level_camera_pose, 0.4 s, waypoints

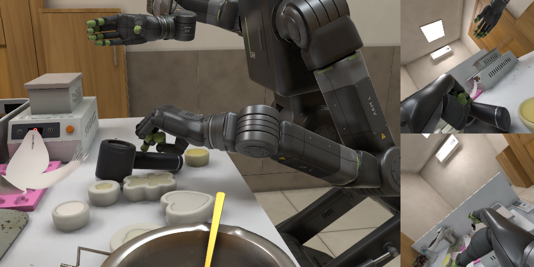R -197 3 878, -26 14 -95, -96 -8 25, 96, tips 15 -12 123, 21 106 124, 4 106 125, -13 107 122, -28 104 102. L -105 220 661, -70 67 25, 63 74 -23, 0, tips 21 -44 80, 18 -47 124, 6 -44 74, -10 -40 66, -23 -39 59. Camera 284, 0 28 96, 100 1 0
R451501469474514405404492525096t500500500i500500500m500500500r500500500l500500500 L474555415430567525563574477000t500500500i500500500m500500500r500500500l500500500

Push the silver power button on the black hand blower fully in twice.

R451501470 L474557415i500499500m500500501
